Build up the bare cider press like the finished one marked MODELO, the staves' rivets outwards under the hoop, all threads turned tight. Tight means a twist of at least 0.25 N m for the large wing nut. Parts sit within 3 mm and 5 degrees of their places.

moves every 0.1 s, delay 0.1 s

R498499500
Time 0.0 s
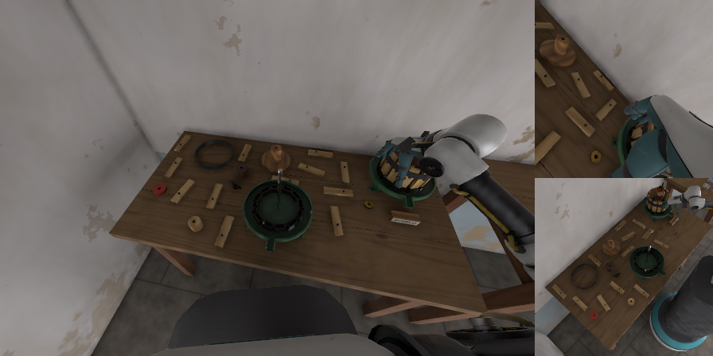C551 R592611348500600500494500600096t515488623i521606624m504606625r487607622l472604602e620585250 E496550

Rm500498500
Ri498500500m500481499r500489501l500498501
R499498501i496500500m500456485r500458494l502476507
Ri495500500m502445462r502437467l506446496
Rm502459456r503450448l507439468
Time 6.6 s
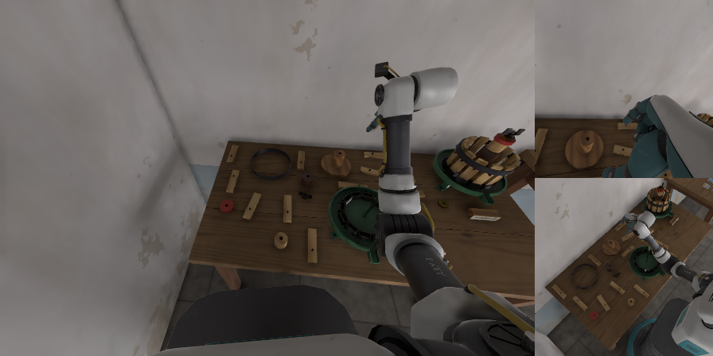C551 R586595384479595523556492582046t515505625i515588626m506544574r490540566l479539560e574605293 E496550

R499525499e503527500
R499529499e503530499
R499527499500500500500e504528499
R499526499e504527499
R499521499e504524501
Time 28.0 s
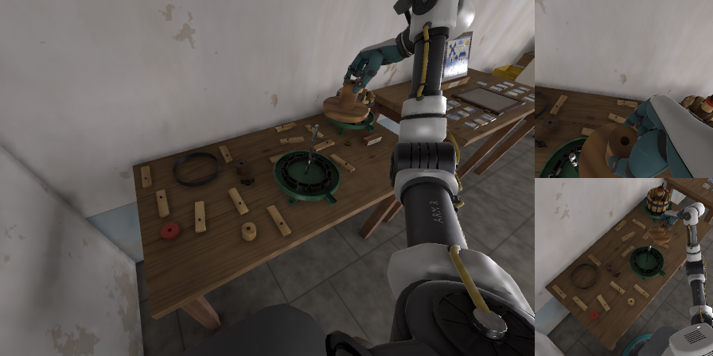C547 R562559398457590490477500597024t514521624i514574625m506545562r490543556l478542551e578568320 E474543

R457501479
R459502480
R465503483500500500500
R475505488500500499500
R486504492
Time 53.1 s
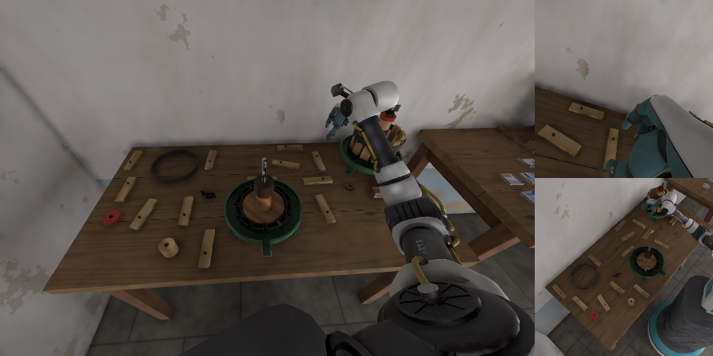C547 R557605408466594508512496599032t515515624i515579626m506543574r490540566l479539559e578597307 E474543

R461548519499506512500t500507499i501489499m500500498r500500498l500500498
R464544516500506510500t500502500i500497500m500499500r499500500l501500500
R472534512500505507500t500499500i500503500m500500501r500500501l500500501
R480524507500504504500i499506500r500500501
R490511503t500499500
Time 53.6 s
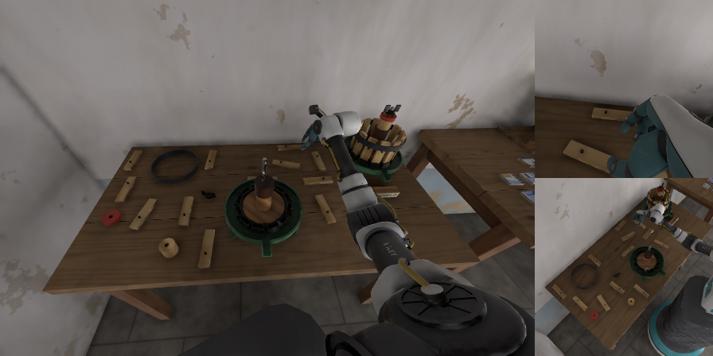C547 R541625416452587510520500598026t515518624i515574625m506543574r490540566l479539559e564604308 E474543

hold
hold
hold
R493500500t500501500i500499500
R485504502
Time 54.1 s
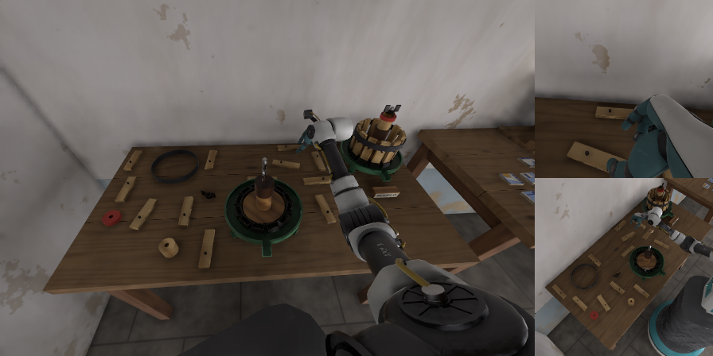C547 R538628417451587511522500598029t515517624i515577625m506544574r490540566l478539560e560606309 E474543

R471510504
R463517506
R458524507501499500500
R459530507
R466536505
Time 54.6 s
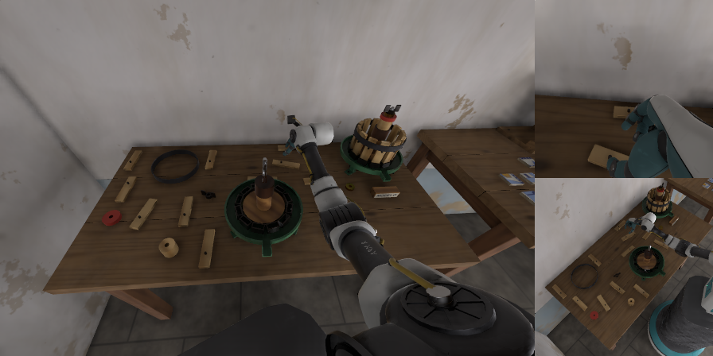C547 R522638421451587511521500598028t515517624i515577625m506544574r490540566l478539560e546606311 E474543

R476537502
R487533500
R494527499
R499517499
R499510499
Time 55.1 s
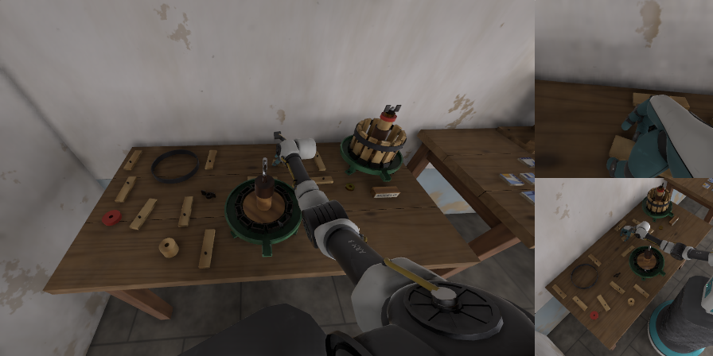C547 R516653422451587511521500598028t515517624i515577625m506544574r490540566l478539560e538606312 E474543

hold
hold
R500499498
hold
Rt499500500
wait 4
Rt499504500i500495500
hold
Rt499505500
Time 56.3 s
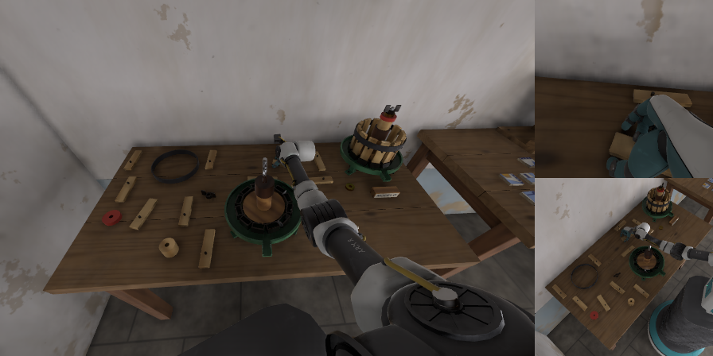C547 R516654422451587511521500598026t516518624i515574625m506544574r490540566l478539560e538605312 E474543

R499498499t499504500i500495500
Rt499504500
Rt499504500i500495500
Rt499505500i500495500
Rt499505500i500495500
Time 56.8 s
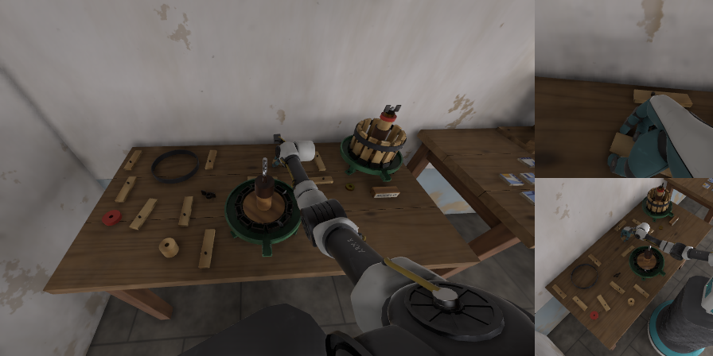C547 R516654422451587511521500598019t516522625i515568625m506544574r490540566l478539560e538605312 E474543

Rt499502500i500498500
Rt499503499i500498499m500500499r500500499l501500499
Rm500500498r500500498l501500498
Rt499505499i500496499m500500497r500500497
Rl500500498
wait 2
R501491498500500497500
R503482498499500494500
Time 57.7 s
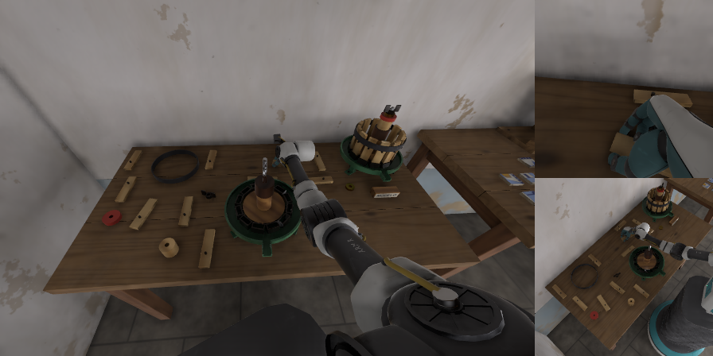C547 R516654422451587511521500598017t516523625i515567625m506544571r490540563l479539557e538605312 E474543

R506466497498500488500
R510455496497500484500
R515447495496500480500
R521447494495500478500
R525450494495500478500
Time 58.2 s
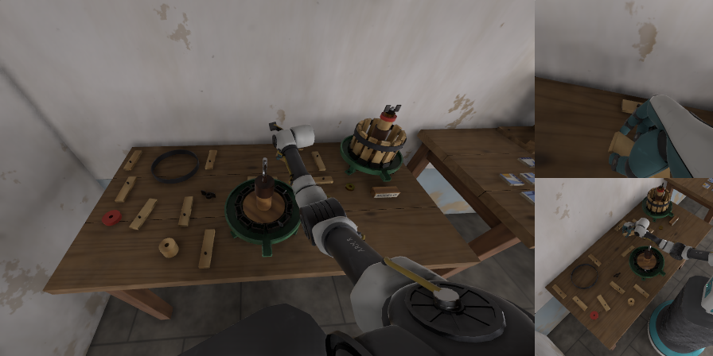C547 R521638420472596507521499598017t515524624i515567625m506544571r490540563l479539557e536603314 E474543

R527457493495500479500
R524468494496500484500
R518477495497500489500
R510487496499500494500t502504499m500500499r500501499
hold
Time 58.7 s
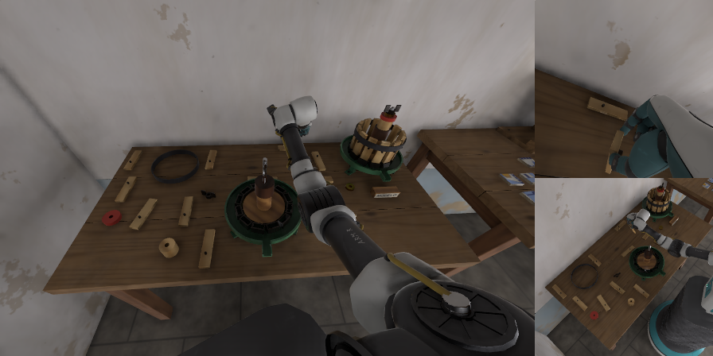C547 R533623418498600500522500598017t515524624i515567625m506544571r490540563l479539557e536598317 E474543

R500498498500499499500
hold
R499498499
hold
R498496496500499501500t499506499i501494499m500500499l500501499
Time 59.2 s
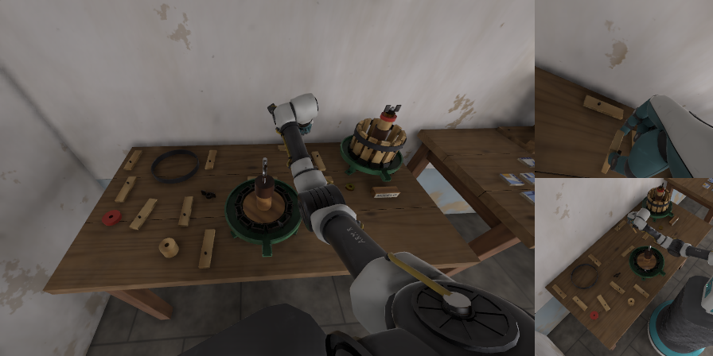C547 R534622418500600500521500598017t516524624i515567625m506544570r490541562l479539557e536598317 E474543

R496495492500495504500r500500499
R494490485500489508500t499507499m500500498r500500498l500501498
R491483477500482513500i501494499m500500498
R488475468501476515500t501507499i501493498r500501498
R486470460502472515500t501508499i501491498m500500498l501500499
